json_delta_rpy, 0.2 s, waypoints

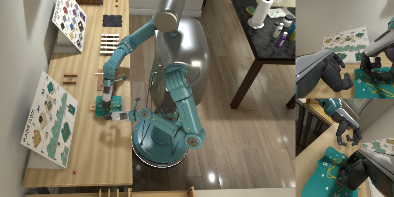R 394 128 35, 0 1 -100, 26 97 1, 3, tips 18 33 107, 18 57 108, 7 45 62. L 387 222 61, 58 -40 -71, -80 -44 -41, 12, tips 18 -28 107, 18 -66 108, 6 -43 74. Base. Camera 313 1066 1333, -9 -60 -79, -100 4 8

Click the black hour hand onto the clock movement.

{"right": {"position": {"x": 0.2, "y": -1.1, "z": -7.5}, "rotation": {"roll": -0.3, "pitch": 0.1, "yaw": -0.1}, "grip": 0.00, "thumb": {"thumb_x": 0.4, "thumb_y": 10.0, "thumb_z": -4.8}, "index": {"index_x": 1.5, "index_y": -9.5, "index_z": -4.9}, "middle": {"middle_x": 0.0, "middle_y": 0.0, "middle_z": -0.1}}, "left": {"position": {"x": 0.5, "y": 0.4, "z": -0.3}, "thumb": {"thumb_x": 0.7, "thumb_y": -0.7, "thumb_z": 0.0}, "index": {"index_x": 0.2, "index_y": 0.4, "index_z": 0.0}, "middle": {"middle_x": 0.5, "middle_y": 0.0, "middle_z": 0.2}}, "base": {"forward": 0.0, "left": 0.1, "turn_left": 0.0}}
